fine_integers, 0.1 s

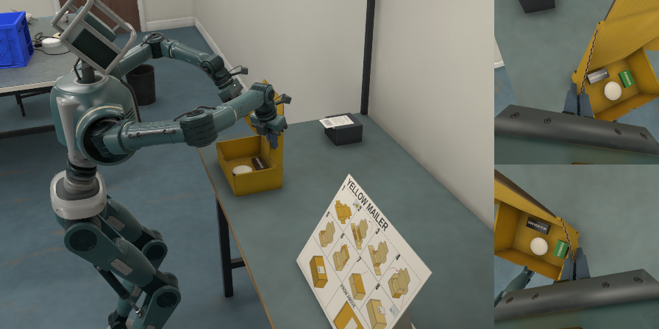R 557 -207 187, 22 17 -96, 54 -84 -2, 2. L 552 88 171, 42 -32 -85, -57 -82 3, 2. Base. Camera 6 -1777 1090, 24 83 -51, 95 -30 -4
55681,-20745,18748,-28938,-8453,-3948,210,55226,8819,17145,27226,-8455,7673,208,0,0,0

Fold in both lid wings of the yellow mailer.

54716,-19284,18537,-30203,-4608,-4616,25,54218,7208,16881,28682,-4761,8482,0,7,7,-3
